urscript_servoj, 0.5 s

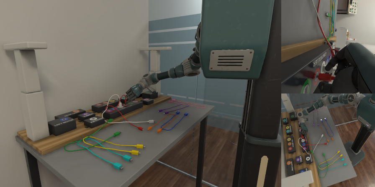R joints 23 60 -31 62 132 -68 -158, 547 -387 84, 73 25 -64, -28 96 6, 13, tips 15 27 124, 15 67 125, 6 43 74, -10 40 66, -21 40 59. Torso joints 754. Base. Camera 114 625 402, 31 -92 -23, -95 -31 -1
servoj([0.4047, 1.0425, -0.5395, 1.0739, 2.3110, -1.1808, -2.7532])
rq_move(220)
set_thumb([0.015, 0.027, 0.124])
set_index([0.015, 0.067, 0.125])
set_middle([0.006, 0.043, 0.074])
set_ring([-0.010, 0.040, 0.066])
set_little([-0.021, 0.040, 0.059])
set_torso([0.754])
set_base([0.000, 0.000, 0.0000])

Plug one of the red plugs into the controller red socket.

servoj([0.4963, 1.0274, -0.5775, 1.0241, 2.2289, -1.2854, -2.7959])
rq_move(221)
set_thumb([0.014, 0.027, 0.124])
set_ring([-0.010, 0.040, 0.065])
